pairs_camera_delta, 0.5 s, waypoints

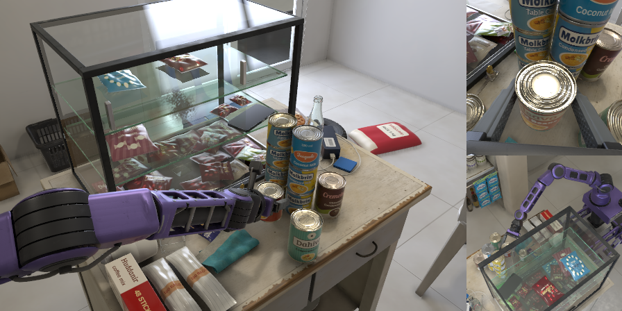R 95 105 1014, 39 0 92, 89 26 -38, 66. Camera 1550, 0 -82 -57

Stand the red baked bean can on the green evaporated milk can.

position x=+6 y=-44 z=-101 rotation rx=+0.1 ry=-0.3 rz=+0.2 grip=-10
